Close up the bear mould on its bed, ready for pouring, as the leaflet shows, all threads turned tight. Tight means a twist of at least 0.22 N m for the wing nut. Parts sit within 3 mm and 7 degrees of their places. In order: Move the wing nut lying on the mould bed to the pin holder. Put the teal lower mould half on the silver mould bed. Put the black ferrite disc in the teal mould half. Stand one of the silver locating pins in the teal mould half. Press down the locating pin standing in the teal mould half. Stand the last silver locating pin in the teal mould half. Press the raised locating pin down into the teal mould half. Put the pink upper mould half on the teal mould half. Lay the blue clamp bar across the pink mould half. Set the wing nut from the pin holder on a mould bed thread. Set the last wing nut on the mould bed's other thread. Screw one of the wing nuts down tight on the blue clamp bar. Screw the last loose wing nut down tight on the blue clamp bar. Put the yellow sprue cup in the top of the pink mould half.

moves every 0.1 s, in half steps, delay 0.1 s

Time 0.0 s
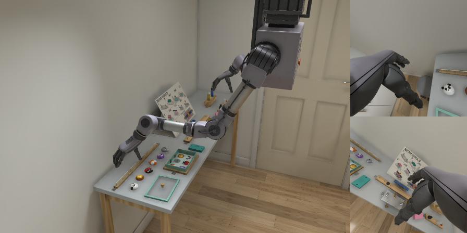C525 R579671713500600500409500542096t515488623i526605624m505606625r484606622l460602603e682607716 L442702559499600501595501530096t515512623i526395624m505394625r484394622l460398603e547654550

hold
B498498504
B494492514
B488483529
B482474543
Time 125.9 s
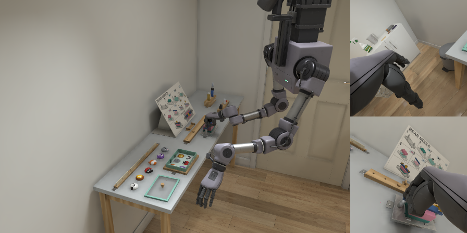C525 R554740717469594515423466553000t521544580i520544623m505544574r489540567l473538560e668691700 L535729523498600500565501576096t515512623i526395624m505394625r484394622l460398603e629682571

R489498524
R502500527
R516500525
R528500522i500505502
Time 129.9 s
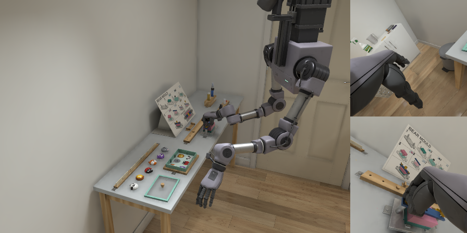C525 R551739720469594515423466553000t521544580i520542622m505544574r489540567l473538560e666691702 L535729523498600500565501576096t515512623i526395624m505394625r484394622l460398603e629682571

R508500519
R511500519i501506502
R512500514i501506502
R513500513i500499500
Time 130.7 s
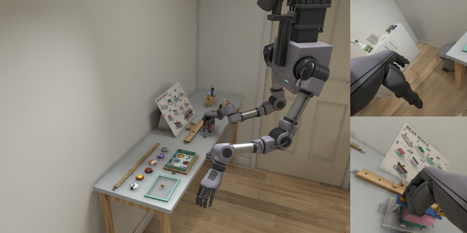C525 R553739723468594514423466553000t521544580i521548624m505544574r489540567l473538560e668691706 L535729523498600500565501576096t515512623i526395624m505394625r484394622l460398603e629682571

Ri499492497
Ri499491496
R505502507i499491496
R496502502
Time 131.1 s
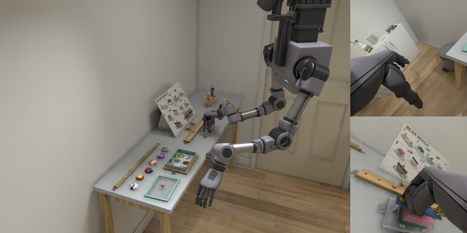C525 R553739723468594515423466553000t521544580i520547624m505544574r489540567l473538560e668691706 L535729523498600500565501576096t515512623i526395624m505394625r484394622l460398603e629682571

R493494499i499492496
R496484499i499492496
R505472507500498500500i499493496
R518466522500496500500i500494497
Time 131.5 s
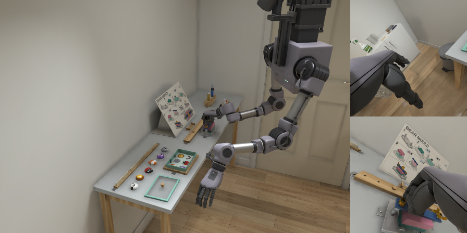C525 R552737723469594515423466553000t521544580i520540621m505544574r489540567l473538560e666691705 L535729523498600500565501576096t515512623i526395624m505394625r484394622l460398603e629682571

R537472547500490500500i500499500
R554480573500484500500i500505503
R562492587500482500500i501508504
R560502585500484500500
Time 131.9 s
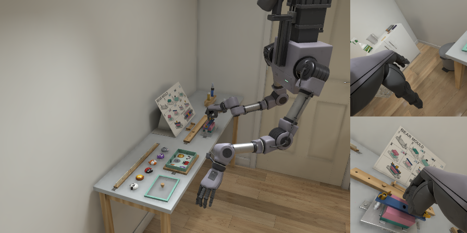C525 R561732735468594512418466546000t521544580i520540622m505544574r489540567l473538560e675687719 L535729523499600500565501576096t515512623i526395624m505394625r484394622l460398603e629682571

R549508567500488500500i500505502
R532512543500492500500
R517516524500496500500i500502501
R507520508
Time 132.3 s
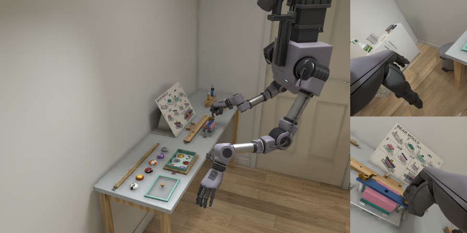C525 R570734747467594509415466539000t521544580i520546624m505544574r489540567l473538560e684674743 L535730523499600500565501576096t515512623i526395624m505394625r484394622l460398603e629682571

R502522501
R498522499
R489516504
R476510511
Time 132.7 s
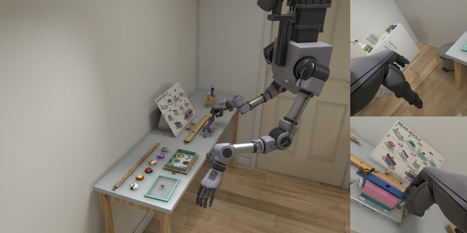C525 R570738748467594509415466539000t521544580i520547624m505544574r489540567l473538560e684675743 L535729523498600500565501576096t515512623i526395624m505394625r484394622l460398603e629682571

R472506519
R480502525
R496502528
R509500527i500503501
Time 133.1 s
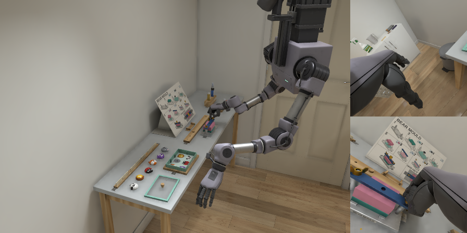C525 R566739752467594509415466539000t521544580i520545624m505544574r489540567l473538560e679676744 L535729523498600500565501576096t515512623i526395624m505394625r484394622l460398603e629682571

R521502524
R533504526i500503501
R536502516
R537502501
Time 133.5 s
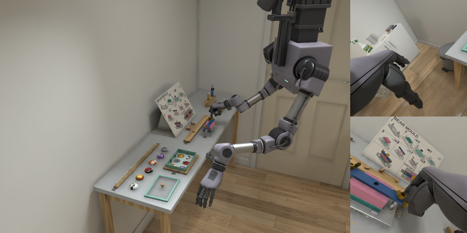C525 R570739756467594509415466539000t521544580i521549625m505544574r489540567l473538560e681672750 L535729523498600500565501576096t515512623i526395624m505394625r484394622l460398603e629682571

R530502488
R520502478i500498499
R507502472
R492502471i500498499
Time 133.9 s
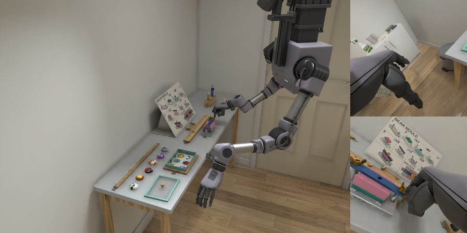C525 R575739753467594510415466539000t521544580i520548625m505544574r489540567l473538560e685669750 L535729524498600500565501576096t515512623i526395624m505394625r484394622l460398603e629682571

R480500474
R472500481
R466500488i500502501
R466500501i500502501
